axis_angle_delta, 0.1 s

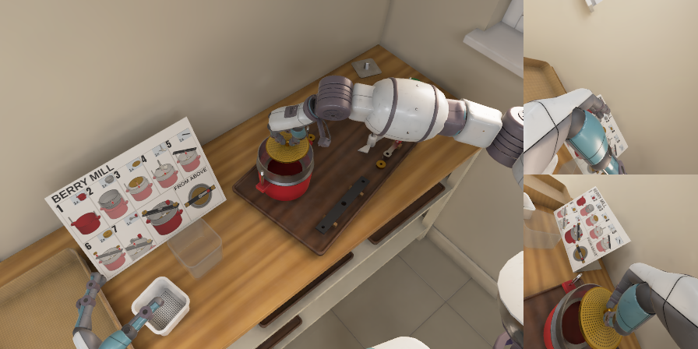R 773 87 211, 18 -13 -98, 57 82 0, 0, tips 21 44 152, 24 70 155, 9 56 78. L 419 561 343, 76 -64 8, -65 -75 12, 119, tips 21 13 152, 30 -130 154, 6 -130 154. Base. Camera 65 381 1146, 54 -17 -82, -32 -95 -2

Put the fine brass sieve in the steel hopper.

right position: 0.0 0.3 -1.8; rotation: 0.98 -0.20 0.07 0.6; thumb: 0.1 1.2 -0.3; index: 0.2 -1.2 -0.4; middle: 0.0 0.0 0.0
left position: 0.0 -0.2 0.1; rotation: 0.56 -0.46 -0.69 0.1
base: 0.0 0.0 0.0
